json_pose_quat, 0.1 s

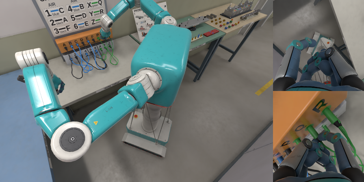R 546 -270 1002, 42 -33 -84, -67 51 -54, 0, tips 0 18 95, 8 0 121, 0 -16 67, -8 0 121. L 406 399 1116, 19 -8 -98, 92 -33 21, 0, tips 0 -18 95, 15 0 123, 0 16 67, -15 0 123. Base. Camera -59 622 1597, 20 -59 -78, -94 -34 1
{"right": {"position": [0.546, -0.270, 1.002], "rotation": [0.122, -0.424, 0.861, -0.254], "gripper": 0.000, "thumb": [0.000, 0.018, 0.095], "index": [0.008, 0.000, 0.121], "middle": [0.000, -0.016, 0.067], "ring": [-0.008, 0.000, 0.121]}, "left": {"position": [0.406, 0.399, 1.116], "rotation": [0.089, 0.815, 0.570, 0.057], "gripper": 0.000, "thumb": [0.000, -0.018, 0.095], "index": [0.015, 0.000, 0.123], "middle": [0.000, 0.016, 0.067], "ring": [-0.015, 0.000, 0.123]}, "base": [0.000, 0.000, 0.000]}

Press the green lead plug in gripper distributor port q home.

{"right": {"position": [0.551, -0.274, 1.003], "rotation": [0.122, -0.423, 0.861, -0.255], "thumb": [0.000, 0.023, 0.084], "index": [-0.006, 0.000, 0.113], "middle": [0.000, -0.016, 0.075], "ring": [0.006, 0.000, 0.112]}, "left": {"position": [0.406, 0.398, 1.116], "thumb": [0.000, -0.024, 0.085], "middle": [0.000, 0.017, 0.076]}}
